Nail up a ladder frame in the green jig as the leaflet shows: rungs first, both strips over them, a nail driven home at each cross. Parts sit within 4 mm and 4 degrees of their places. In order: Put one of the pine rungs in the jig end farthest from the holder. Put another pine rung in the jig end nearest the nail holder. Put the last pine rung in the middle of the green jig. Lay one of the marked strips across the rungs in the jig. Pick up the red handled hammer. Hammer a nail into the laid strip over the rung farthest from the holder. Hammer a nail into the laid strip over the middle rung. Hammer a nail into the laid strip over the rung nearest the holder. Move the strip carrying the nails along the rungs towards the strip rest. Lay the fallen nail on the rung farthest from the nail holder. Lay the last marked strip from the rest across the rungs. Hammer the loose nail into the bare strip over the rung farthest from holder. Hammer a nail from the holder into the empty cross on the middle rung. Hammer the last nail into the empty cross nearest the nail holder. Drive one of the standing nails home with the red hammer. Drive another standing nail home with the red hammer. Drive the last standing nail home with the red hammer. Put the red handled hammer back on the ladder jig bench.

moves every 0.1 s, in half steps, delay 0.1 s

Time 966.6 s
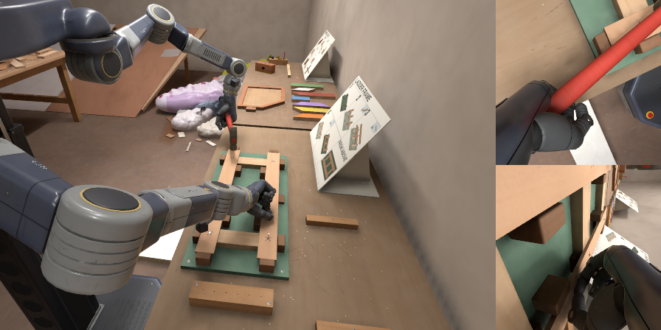C533 R521635396576564506492500600000t517538606i520550606m507544568r490542561l478541555e462561304 L471620507426562475434426511000t535435602i520458563m506460564r490463560l478466557e425535508

L481634526544496509500e538540495
Ri500499500 L508438486477504495500i501498497e483488503
L516354471453506488500i501498498r500493493e462462505
L493528504514500500500e513508498
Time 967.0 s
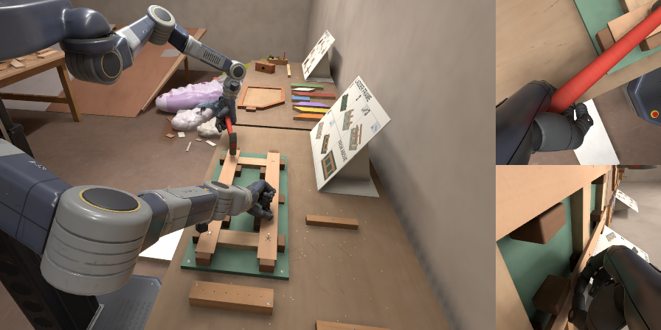C533 R521635396576564506492500600000t517538606i520550605m507544568r490542561l478541555e462561304 L470622507426563477434425510000t535435602i521458564m505460564r490463560l478466557e426536508

L479648527550494509500e545542493
Rt501502499 L501488493493502499500e499502501
L519342468447508488500r499493493e459462505
L498482496497500497500e497494500
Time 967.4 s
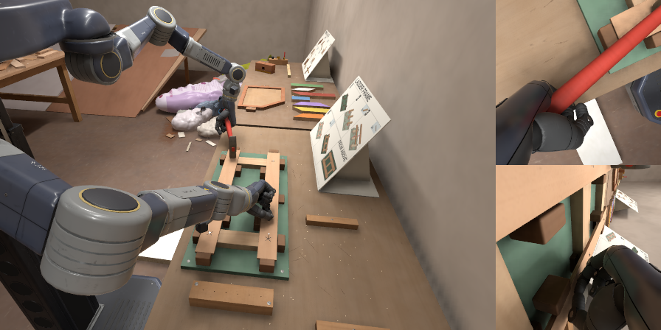C533 R521635396576564506492500600000t517538606i520550605m507544568r490542561l478541555e462561304 L470625508425563478435425508000t535435602i521457564m505459564r491463560l478466557e426537508

L479654530553494509500e548546493
L494536506509500503500i499499497e513512498
L519340466445508489500m501499499e459462505
Rt500503499i499499501 L504440487486502495500e484482502
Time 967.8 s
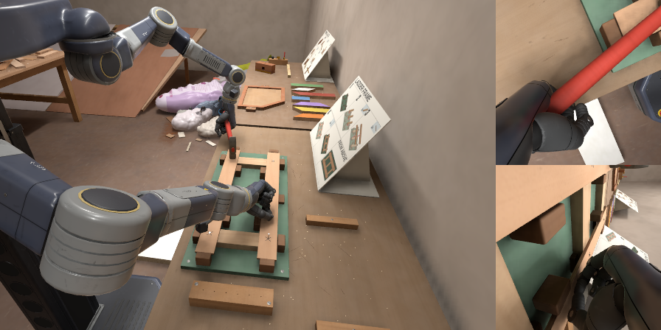C533 R521635397576564506492500600000t517539606i520550605m507544568r490542561l478541555e462561304 L470627509425563479435424506000t535435602i521457564m505459564r490463560l478466557e427537507

Rt501506498i500497499m500500499r500500499 L481646529551494507500e546540492
Rt501507497i501495497m500500497r500500497l500500498 L489576514523498505500e521524498
Rl500501498 L519356468449508490500m500499498r499493493e462468505
Ri500495498m500500497r499501497l500501498 L507404481472504492500e475474503
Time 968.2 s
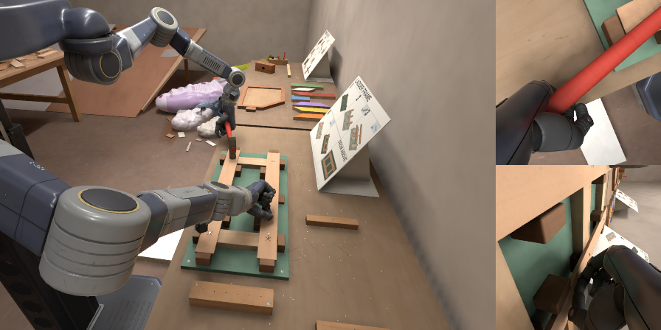C533 R521635396577564506492500600000t518540605i521550606m507544566r490542559l478541554e462561304 L469629509424563481436423504000t535435602i520458564m506459564r490463560l478466557e428538507

Rm500501498l500501498 L484620523543496505500e535536495
Rm500501498r500501498 L486610520534496508500i501499497m499499498e531534496
L514390474460506492500e475474503
L519304460436508486500e453450502
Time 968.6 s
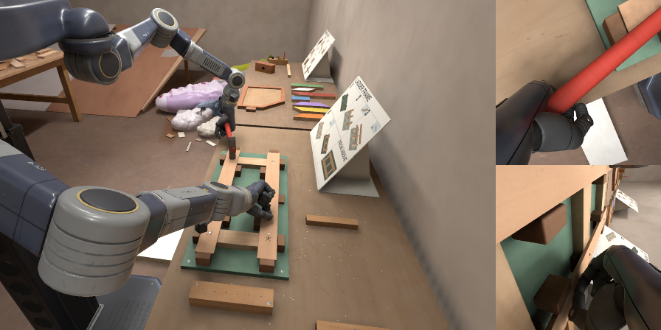C533 R521635396576564506492500600000t517540605i519550606m507545563r490543556l478542551e462561304 L469632509424562482436423502000t535435602i521458564m505459564r490463560l478466557e428538507

L509378470460506487500l499493490
Rt501504499i501496499m500500498r499501499l500500499 L498466490i500499497
Rt500501500i500499500m500499500r500500501l501500500 L499496499494500500500
Rm500499503r500499502l501499502 Lr499493492
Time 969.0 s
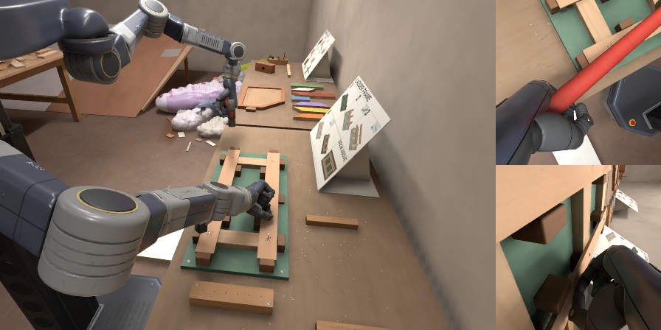C533 R521635396577564506492500600000t517540606i520550607m507545562r490543556l478542551e462561304 L471610504427561470432430522000t535435602i521458564m505460564r490463560l477466557e422531508

Rm500499504r500499503l501499503 L500496497l500493490
Rt501502499m500500504r500499503
Rt501504498i501498499l500499502
Rt501506497i501495498m499500500r500500499l501500500
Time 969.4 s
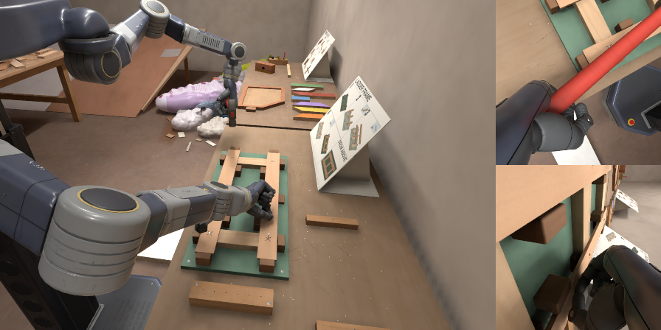C533 R521635396577564506492500600000t517539606i519550607m507544567r490542559l478541554e462561304 L471610504426561470433429522000t535435602i521458564m505460564r490463560l478466557e423531508

Rm500500498l500501498 Lm501499498
R497484497t501506497m500500497r500501498l500501498 L504494479e499512504
R497458497t501507497r500501498l500501498 L512492453497500500500e497512503
R493436487m500501498 L518488429e507500498
R484428473500498500500i501495497 L523486412500498500500
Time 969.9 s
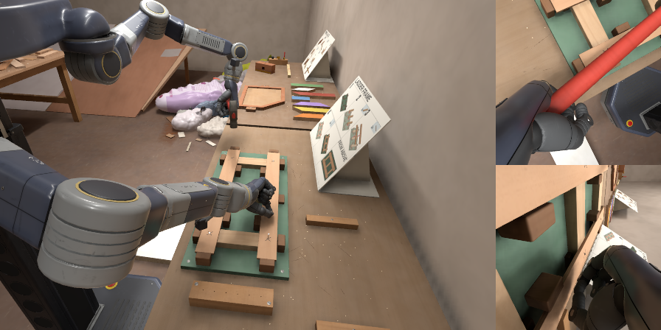C533 R521631396576564506492500600000t517540606i520550607m507544564r490543557l478542552e462556304 L472610499426560470433429522000t535435602i521458564m506460564r490463560l478466557e422532508

R471444450500496500500r500500499 L526484403499498501500
R457470426500492500500t501505497i500496497m500500499r499501499l500500499 L526484400499500501500e525508494
R450484413501490499500t501501499i499499499m500499500r499500500l500499500 L526484400499500501500m499500498l500493490e528512494
R450486411500492497500m500499502r500499502l501499502 L527484402499498501500e531520494
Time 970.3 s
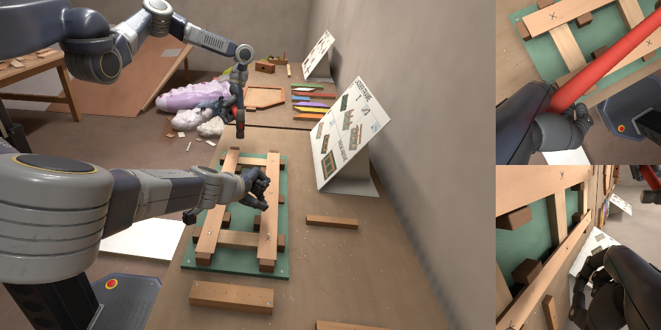C533 R515619386576564509489500599000t517540606i520550607m507545563r490543556l478542551e457545293 L478607479424559471435427520000t535435602i521458564m506460564r490463560l478466557e427530506

R448488412499492499500t501501499i501499500m500499504r500499503 L526486403
R448488412500490500500r500499503l501499502 L528486405497498500500m500499498e541518486
R448488412501490499500i500499499m500500503l500499502 L528484405499498501500i499499496e546524483
R450490411501492499500 L526486403499500501500e553518476
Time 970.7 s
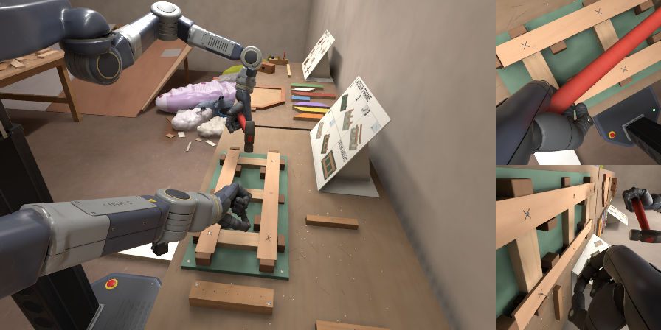C533 R504616367576563514482500598000t517539606i520551608m507544566r490542559l479541553e440543274 L484604458423557471437425518000t535435602i521458564m505460564r490463560l478466557e436533503

R448490412500492500500r500500501 L526486403499500501500e556506468
R448490412499490499500 L527484402i500499496e556498462
R451490412499490499500 L527484402499498499500
R450488413500490500500 L528486405499498501500
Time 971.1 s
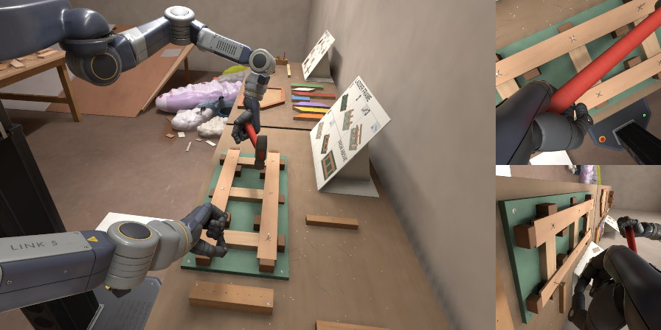C533 R492614348576562519475500597000t517539606i520551607m507544568r490542560l478540555e418542262 L490602436422556472439422516000t535435602i520458564m505460564r490463560l478466557e448534495

R451490415500492500500 L526488409
R457490420500492500500 L522488416497500500500e547498448
R465492439500494500500 L517488433499500499500e536496457
R475494457500496500500 L513490454499498499500i501499496m501498498e523500470
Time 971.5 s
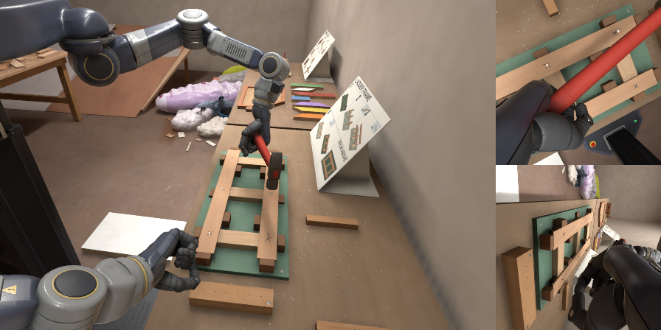C533 R482612330575562524469500595000t517539606i520551607m507544568r490542560l478540555e397539258 L495599415420554473441421515000t535435602i520458564m505460564r490463560l478466557e461534483

R487498476 L507494479e511508488
R496498493 L501498496e500504500
Le497500503
R497498503 Lm500499498l500493491
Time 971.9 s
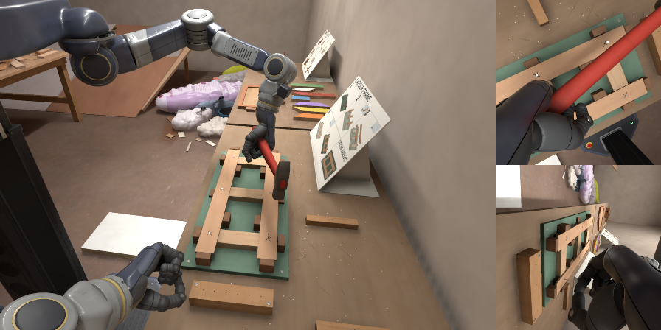C533 R478611324574562526467500595000t517539606i520551607m507544568r490542560l478540555e391538258 L497598409420554473441420513000t535435602i521458564m506460564r490463560l478466557e464534478

Li500499496
hold
Lm499499498
R497500503
hold
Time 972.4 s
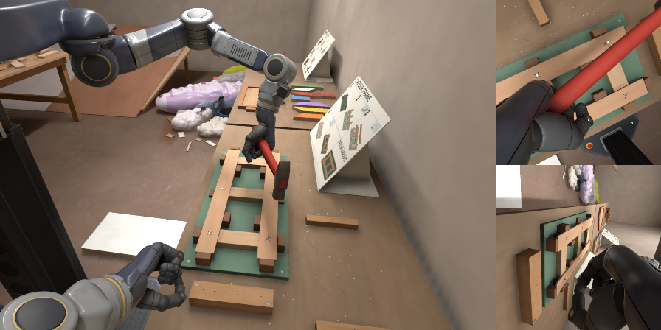C533 R478611324574562526468500595000t517539606i520551607m507544568r490542560l478540555e391538258 L497598409420554472441420513000t535435602i521458564m505460564r490463560l478466557e464534478

hold
hold
L468634522539486491500e511512488
L444728538566478486500i499499496e526528470
R500500500 L476556513510498496500e500516506
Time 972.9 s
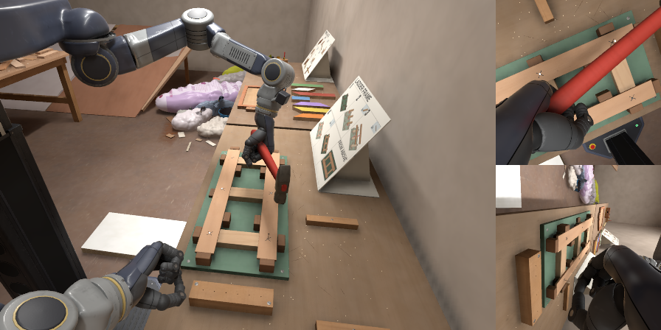C533 R478611324574562526467500595000t517539606i520551607m507544568r490542560l478540555e391538258 L496610411423559476439421500000t535435602i521459563m505460564r490463560l478466558e465535477

L529360478449514501500m501498498e471488539
R496498502499498499500 L506476500490500496500e494492506
L461648529548486490500r499493491e529516461
R500500500500500500500 L485534507508498500500i501498497r499493492e506506494
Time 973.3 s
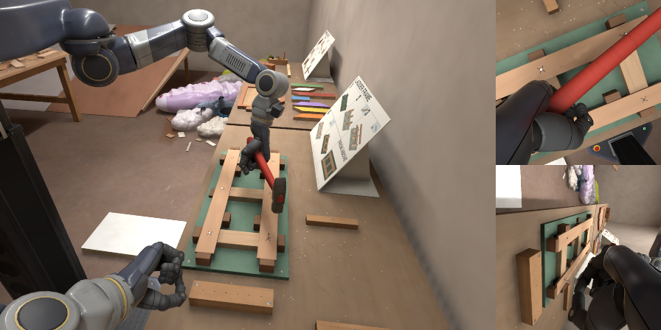C533 R478611324574562526467500594000t517539606i520551607m507544568r490542560l478540555e391538258 L494614412424561476438422499000t535435602i520459563m506459564r490463560l478466558e465535478

L535352475449516504500m500499498e471488539
L508470500491502497500e492498512
L462646528548486490500e529520461
L485536507508498500500e506508494
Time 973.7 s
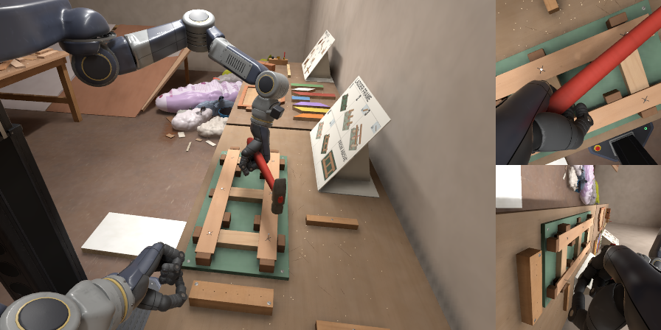C533 R478611324574562526467500594000t517539606i520551607m507544568r490542560l478540555e392538258 L494615412424561476438422498000t535435602i521459563m506459564r490463560l478466558e465535478

L533352477449516504500m499500498e471484539
L507470501491502497500i500498497l500493490e494490506
L462646528548486490500e529514458
L486532506507498498500e506508494
